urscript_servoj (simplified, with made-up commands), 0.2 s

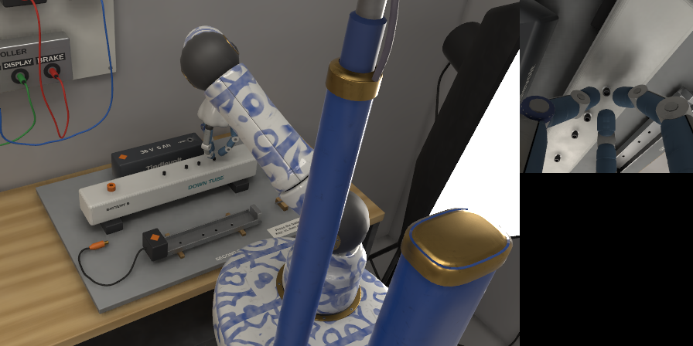R joints -36 50 -58 98 48 61 137, 541 -26 954, -1 0 -100, -100 -9 1, 15, tips 0 -15 147, 13 8 146, -13 8 146. Torso joints 581. Base. Camera -475 548 1797, 65 -46 -61, -50 -86 11
servoj([-0.6343, 0.8693, -1.0143, 1.7161, 0.8383, 1.0608, 2.3834])
rq_move(228)
set_thumb([0.000, -0.015, 0.147])
set_index([0.013, 0.008, 0.146])
set_middle([-0.013, 0.008, 0.146])
set_torso([0.581])
set_base([0.000, 0.000, 0.0000])

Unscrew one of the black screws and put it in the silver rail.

servoj([-0.6315, 0.8763, -1.0027, 1.7305, 0.8554, 1.0297, 2.3701])
set_thumb([0.000, -0.015, 0.146])
set_index([0.014, 0.008, 0.147])
set_base([0.000, 0.000, -0.0001])
